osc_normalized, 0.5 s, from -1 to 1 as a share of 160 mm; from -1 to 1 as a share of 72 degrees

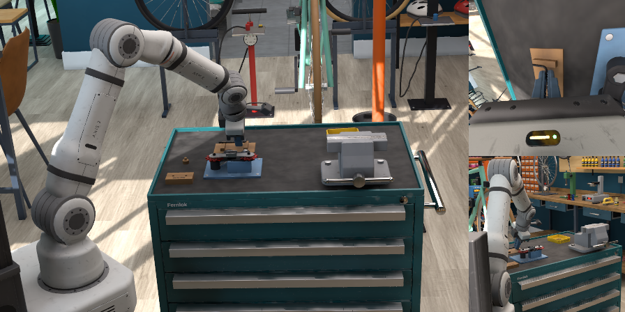R 656 78 32, 36 35 -87, -62 -60 -50, 3. Base. Camera -640 -1465 856, 58 71 -40, 75 -66 -6

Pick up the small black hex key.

[-0.106, -0.161, 0.375, 0.103, 0.118, -0.164, 1.00, 0.000, 0.000, 0.000]
